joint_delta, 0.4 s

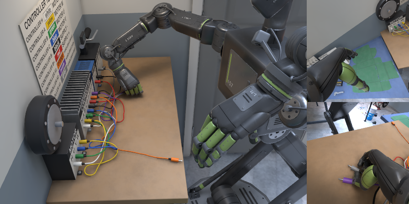R joints 95 62 -117 81 -56 89 86, 368 -387 860, -25 -24 -94, -38 91 -13, 8, tips 17 30 107, 18 64 108, 7 43 74, -10 40 66, -21 39 59. L joints 23 120 19 117 117 -79 33, 329 333 1232, 0 0 -100, -100 0 0, 96, tips 15 12 123, 21 -106 124, 4 -106 125, -13 -107 122, -28 -104 102. Torso joints 396. Base. Camera 548 653 1634, -19 -76 -63, -97 26 -2

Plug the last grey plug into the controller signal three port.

R475497502466571507461500t500500500i500500500m500500500r500500500l500500500 L502497497504497501502500t500500500m500500500 T502 B500500500
